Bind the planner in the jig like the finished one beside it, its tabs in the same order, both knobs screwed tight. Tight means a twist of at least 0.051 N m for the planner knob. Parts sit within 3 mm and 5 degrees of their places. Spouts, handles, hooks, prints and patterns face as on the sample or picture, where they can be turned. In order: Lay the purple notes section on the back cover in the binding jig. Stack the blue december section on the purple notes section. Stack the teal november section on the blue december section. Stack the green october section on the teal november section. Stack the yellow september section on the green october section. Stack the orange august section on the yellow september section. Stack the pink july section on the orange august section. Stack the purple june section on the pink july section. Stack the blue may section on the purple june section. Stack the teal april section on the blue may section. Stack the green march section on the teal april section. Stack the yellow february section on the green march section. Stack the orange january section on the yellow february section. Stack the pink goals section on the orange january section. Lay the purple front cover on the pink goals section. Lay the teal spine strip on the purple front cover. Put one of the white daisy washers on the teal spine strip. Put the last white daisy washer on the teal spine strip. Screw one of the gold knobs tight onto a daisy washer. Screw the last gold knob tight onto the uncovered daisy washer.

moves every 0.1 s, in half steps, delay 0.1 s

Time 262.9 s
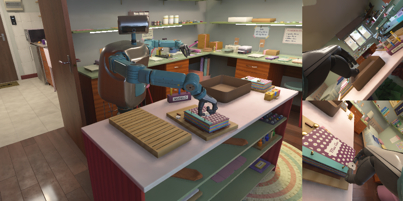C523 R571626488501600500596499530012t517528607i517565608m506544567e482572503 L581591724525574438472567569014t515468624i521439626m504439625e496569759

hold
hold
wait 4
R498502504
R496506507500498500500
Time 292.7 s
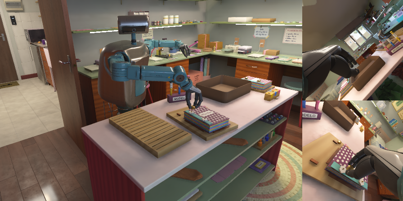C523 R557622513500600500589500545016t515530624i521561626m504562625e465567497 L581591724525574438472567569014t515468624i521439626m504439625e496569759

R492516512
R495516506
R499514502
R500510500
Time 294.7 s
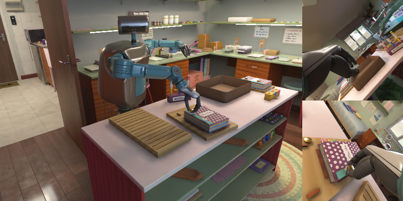C523 R556627515500600499588499453016t515530624i522560626m504562625e468564498 L581591724525574438472567569014t515468624i521439626m504439625e496569759

hold
hold
Rt501509498i499496499
Rt500503499i500498499m500498499
Rt500499500i500501500m500501500
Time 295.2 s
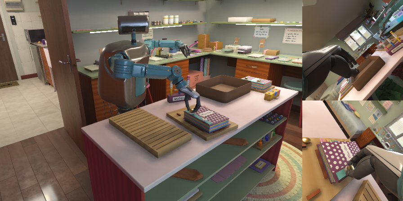C523 R556627515500600499588499452016t515530624i521560626m504562625e468564498 L581591724525574438472567569014t515468624i521439626m504439625e496569759

Rt500499500i500501500
Rt500498500i500502500m500502500
Rt500498500i500502500m500502500
Rt500495500i500506500m500505500
Rt500494500i500509500m500507500
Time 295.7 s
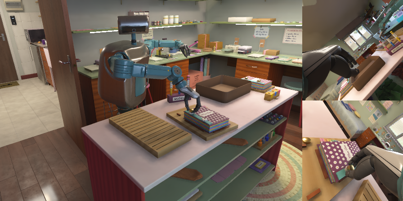C523 R556627515500600499588500452023t514526624i522563626m504565625e468564498 L581591724525574438472567569014t515468624i521439626m504439625e496569759

Rt501496500
hold
hold
hold
hold
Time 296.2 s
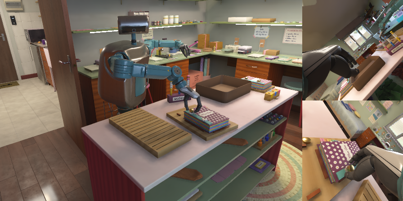C523 R556627515500600499588499452033t515523624i522571626m504571625e468564498 L581591724525574438472567569014t515468624i521439626m504439625e496569759

hold
R501498498
R505498494
R512498490
R519500498
R524502510
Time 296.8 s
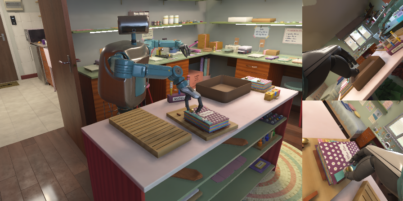C523 R558627514500600500588500453036t515520625i522571626m504571625e470564499 L581591724525574438472567569014t515468624i521439626m504439625e496569759

R529500505t500503500
R530500495
R524500483t499505499
R516502472e505496503
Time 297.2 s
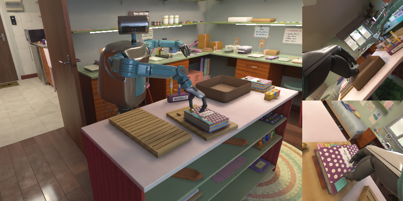C523 R565627513500600500588500452033t518523624i522571626m504571625e475564500 L581591724525574438472567569014t515468624i521439626m504439625e496569759

R503502468t497503499e492494498
R489502470t496501500
R475502478t496499500
R468502488t497496501
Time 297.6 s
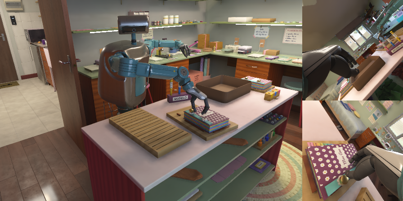C523 R563627508500600499588499452027t515529623i522571626m504571625e472563499 L581591724525574438472567569014t515468624i521439626m504439625e496569759

R469502504t498494501
R473502518t500493501
R485500526t501494501
R497500532t503495501
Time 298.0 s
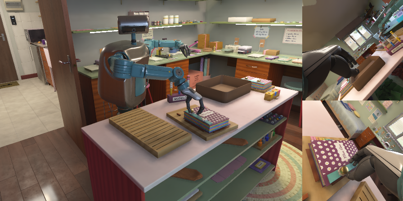C523 R558627511500600499588499452035t511521624i522571626m504571625e468564498 L581591724525574438472567569014t515468624i521439626m504439625e496569759

R511500530t504498501
R522500522t505500500
R528500507t504502500
R530500495t502504500
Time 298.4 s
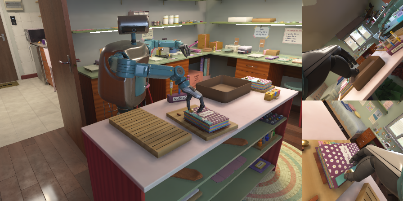C523 R562627515500600499588500453038t516518625i522571626m504571625e473564500 L581591724525574438472567569014t515468624i521439626m504439625e496569759

R524500483t501505500
R515500474t499505499
R502502470t498504499
R489502470t496502499e485498495
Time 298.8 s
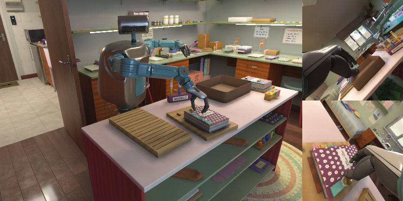C523 R565627510500600499588499452031t519525624i522571626m504571625e475564500 L581591724525574438472567569014t515468624i521439626m504439625e496569759

R476502477t495499500e473498491
R468502488t495496500e467498490
R468502506t496494501
R472502520t499493501
